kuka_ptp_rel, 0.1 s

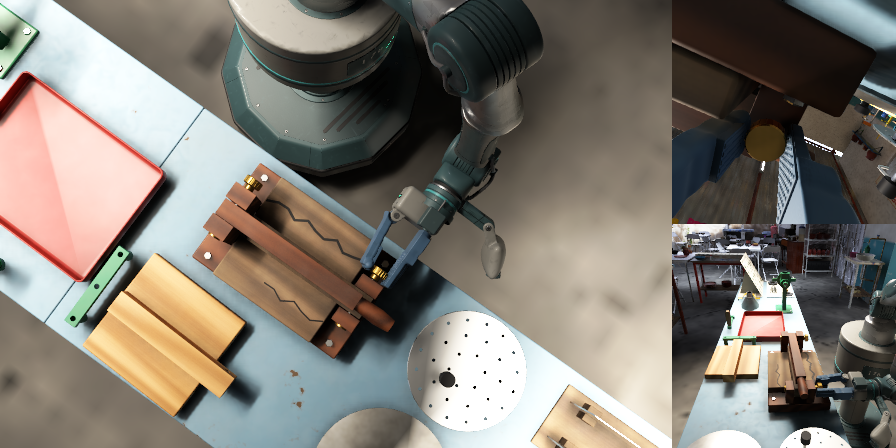R joints 10 48 124 -109 88 165, 483 -317 79, 16 -99 1, 98 16 -14, 28. Torso joints 79. Base. Camera 437 -390 1314, -6 6 -100, 71 71 0

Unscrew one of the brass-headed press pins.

PTP_REL {A1 0.06, A2 0.49, A3 0.12, A4 -0.19, A5 0.48, A6 -11.70}
GRIP(18.7)
